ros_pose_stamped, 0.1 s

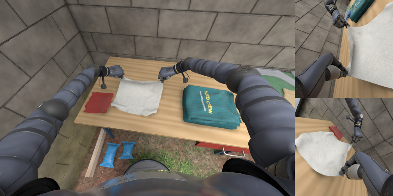R 667 -154 907, 19 18 -96, 9 97 20, 0, tips 7 51 121, 19 36 120, 6 46 63, -10 43 56, -22 42 51. L 734 130 907, 45 -10 -89, -20 96 -21, 0, tips 8 -44 125, 18 -46 124, 6 -46 63, -10 -43 56, -22 -42 51. Base. Head -5 55. Camera 122 -6 1497, 57 -5 -82, -9 -100 0
right_pose: {position: {x: 0.6665, y: -0.1539, z: 0.9074}, orientation: {x: 0.054, y: 0.990, z: 0.098, w: 0.091}}
right_gripper: {position: 0.0000}
right_thumb: {thumb_x: 0.0070, thumb_y: 0.0512, thumb_z: 0.1209}
right_index: {index_x: 0.0195, index_y: 0.0360, index_z: 0.1196}
right_middle: {middle_x: 0.0062, middle_y: 0.0458, middle_z: 0.0626}
right_ring: {ring_x: -0.0104, ring_y: 0.0432, ring_z: 0.0560}
right_little: {little_x: -0.0219, little_y: 0.0416, little_z: 0.0507}
left_pose: {position: {x: 0.7342, y: 0.1303, z: 0.9074}, orientation: {x: -0.120, y: 0.964, z: -0.079, w: 0.225}}
left_gripper: {position: 0.0000}
left_thumb: {thumb_x: 0.0081, thumb_y: -0.0438, thumb_z: 0.1247}
left_index: {index_x: 0.0183, index_y: -0.0458, index_z: 0.1239}
left_middle: {middle_x: 0.0061, middle_y: -0.0459, middle_z: 0.0628}
left_ring: {ring_x: -0.0104, ring_y: -0.0427, ring_z: 0.0559}
left_little: {little_x: -0.0221, little_y: -0.0419, little_z: 0.0506}
base: {forward: 0.0000, left: 0.0000, turn_left: 0.000}
head: {pan: -0.088, tilt: 0.960}

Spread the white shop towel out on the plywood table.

right_pose: {position: {x: 0.6627, y: -0.1524, z: 0.9132}, orientation: {x: 0.055, y: 0.989, z: 0.102, w: 0.087}}
right_thumb: {thumb_x: 0.0160, thumb_y: 0.0586, thumb_z: 0.1189}
right_index: {index_x: 0.0199, index_y: 0.0329, index_z: 0.1181}
right_middle: {middle_x: 0.0063, middle_y: 0.0446, middle_z: 0.0628}
right_ring: {ring_x: -0.0106, ring_y: 0.0435, ring_z: 0.0559}
right_little: {little_x: -0.0214, little_y: 0.0412, little_z: 0.0511}
left_pose: {position: {x: 0.7304, y: 0.1314, z: 0.9131}, orientation: {x: -0.117, y: 0.965, z: -0.083, w: 0.220}}
left_thumb: {thumb_x: 0.0165, thumb_y: -0.0626, thumb_z: 0.1188}
left_index: {index_x: 0.0199, index_y: -0.0321, index_z: 0.1175}
left_middle: {middle_x: 0.0061, middle_y: -0.0449, middle_z: 0.0626}
left_ring: {ring_x: -0.0107, ring_y: -0.0427, ring_z: 0.0554}
left_little: {little_x: -0.0217, little_y: -0.0419, little_z: 0.0505}
head: {pan: -0.085, tilt: 0.960}
